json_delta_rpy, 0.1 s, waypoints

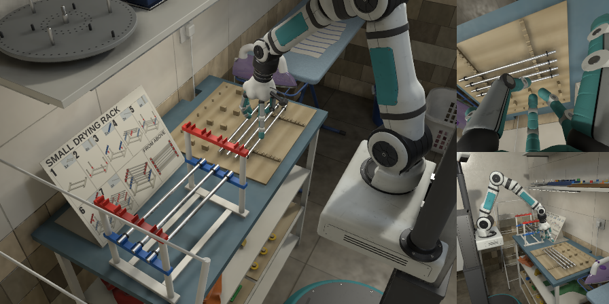R 526 -147 1029, 14 -1 -99, 93 34 13, 21, tips 0 -19 147, 113 -37 129, 10 15 146, -11 15 146, -111 -36 131. Base. Camera -2 918 1921, 38 -64 -67, -86 -51 0

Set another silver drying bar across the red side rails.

{"arm": {"position": {"x": 0.5, "y": -85.2, "z": -75.4}, "rotation": {"roll": 3.2, "pitch": -1.0, "yaw": -15.4}, "thumb": {"thumb_x": 0.0, "thumb_y": 0.1, "thumb_z": 0.0}, "index": {"index_x": -0.5, "index_y": -0.1, "index_z": 0.5}, "middle": {"middle_x": 0.3, "middle_y": 0.6, "middle_z": 0.2}, "ring": {"ring_x": 0.1, "ring_y": 0.0, "ring_z": 0.0}, "little": {"little_x": -1.5, "little_y": -0.6, "little_z": -1.6}}, "base": {"forward": -0.2, "left": 0.2, "turn_left": 0.0}}
